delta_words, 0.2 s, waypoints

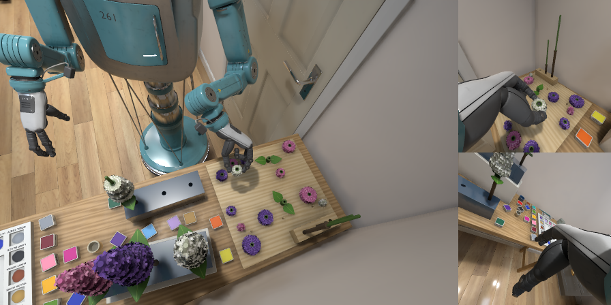R -431 589 324, 0 100 0, -6 0 -100, 96, tips 15 -12 123, 21 106 124, 4 106 125. L 84 605 248, 3 77 -64, -100 0 -4, 15, tips 15 -25 124, 16 -66 125, 7 -44 64. Base. Camera 761, 9 89 44, 100 -10 0

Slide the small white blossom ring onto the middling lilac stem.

R right 0 L left 42 up 28 near 10 cw 10 close 15t501488497i501511497m500499498 B500500500
